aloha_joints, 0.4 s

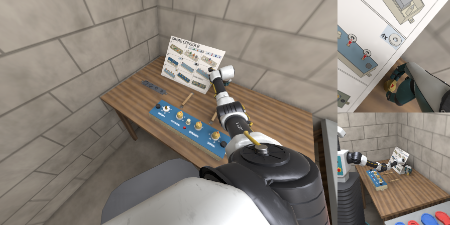R joints 42 38 43 6 -59 40, 513 -673 30, 0 0 -100, 49 -87 0, 35, tips 15 21 124, 24 72 125, 7 72 125, -10 40 66, -21 39 60. Torso joints 347. Base. Head -25 52. Camera 77 -38 618, 53 -26 -81, -42 -91 1
[0.730, 0.664, 0.744, 0.097, -1.033, 0.696, 0.37, 0.015, 0.021, 0.124, 0.024, 0.072, 0.125, 0.007, 0.072, 0.125, -0.010, 0.040, 0.066, -0.021, 0.039, 0.060, 0.347, 0.000, 0.000, 0.000, -0.438, 0.909]

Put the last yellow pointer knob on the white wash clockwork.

[0.738, 0.654, 0.706, 0.085, -0.999, 0.698, 0.15, 0.015, 0.025, 0.124, 0.024, 0.064, 0.125, 0.007, 0.066, 0.125, -0.010, 0.040, 0.066, -0.021, 0.039, 0.060, 0.347, 0.000, 0.000, 0.000, -0.435, 0.908]
